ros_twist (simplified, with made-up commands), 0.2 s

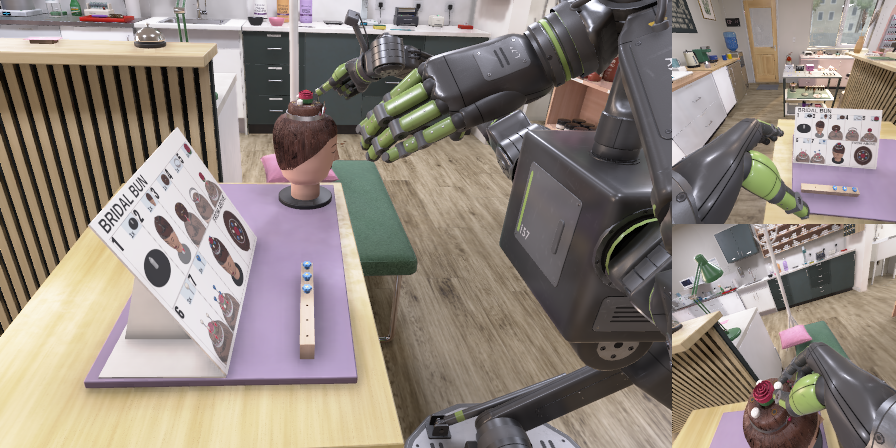R 442 -498 1040, 77 -23 -60, -28 -96 0, 1, tips 15 36 124, 16 59 125, 6 44 67, -10 42 59, -21 40 54. L 357 148 1140, 30 -52 -80, -92 -37 -10, 96, tips 15 12 123, 21 -106 124, 4 -106 125, -13 -107 122, -28 -104 102. Base. Camera 471 631 1285, -6 -88 -47, -100 5 3

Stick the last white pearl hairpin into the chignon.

right_twist: {linear: {x: 0.001, y: 0.001, z: -0.022}, angular: {x: 0.00, y: 0.00, z: 0.00}}
right_gripper: {position: 0.000}
right_thumb: {thumb_x: -0.006, thumb_y: 0.004, thumb_z: 0.001}
right_index: {index_x: 0.000, index_y: 0.000, index_z: 0.000}
right_middle: {middle_x: 0.000, middle_y: 0.000, middle_z: 0.000}
right_ring: {ring_x: 0.000, ring_y: 0.000, ring_z: 0.000}
right_little: {little_x: 0.000, little_y: 0.000, little_z: 0.000}
left_twist: {linear: {x: 0.000, y: 0.000, z: 0.000}, angular: {x: 0.00, y: 0.00, z: 0.00}}
left_gripper: {position: 0.096}
left_thumb: {thumb_x: 0.000, thumb_y: 0.000, thumb_z: 0.000}
left_index: {index_x: 0.000, index_y: 0.000, index_z: 0.000}
left_middle: {middle_x: 0.000, middle_y: 0.000, middle_z: 0.000}
left_ring: {ring_x: 0.000, ring_y: 0.000, ring_z: 0.000}
left_little: {little_x: 0.000, little_y: 0.000, little_z: 0.000}
cmd_vel: {linear: {x: 0.000, y: 0.000}, angular: {z: 0.00}}
